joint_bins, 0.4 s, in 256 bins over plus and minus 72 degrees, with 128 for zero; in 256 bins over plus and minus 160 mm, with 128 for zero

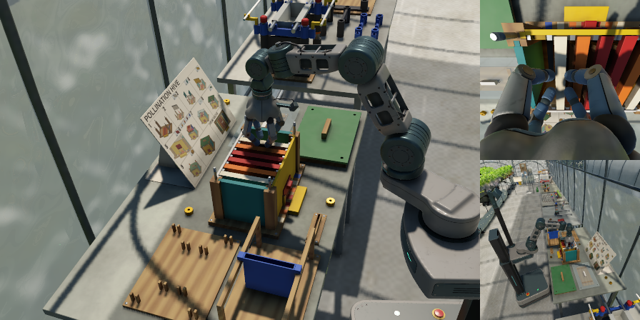R joints 47 -24 25 85 0 70 -53, 562 -291 161, 1 0 -100, 87 50 1, 32, tips 0 -26 157, 25 0 157, 0 25 157, -25 0 157. Torso joints 585. Base. Camera 485 931 1061, 10 -77 -62, -99 -7 -7

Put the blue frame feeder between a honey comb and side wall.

127 129 126 125 128 132 128 62 128 126 128 130 128 128 128 130 128 127 128 128 128 128 128 128
